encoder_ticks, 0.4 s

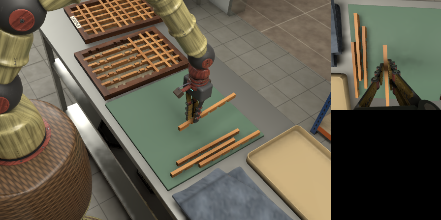R joints 27 30 32 89 1 29 -15, 531 -236 104, 1 -1 -100, 21 98 -1, 11. Torso joints 368. Base. Camera -196 -665 1056, 53 41 -74, 64 -77 3
2351,2385,2414,3058,2058,2383,1873,11,368,0,0,2048

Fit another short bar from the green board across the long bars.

2260,2365,2407,3067,2065,2403,1760,0,368,0,0,2048
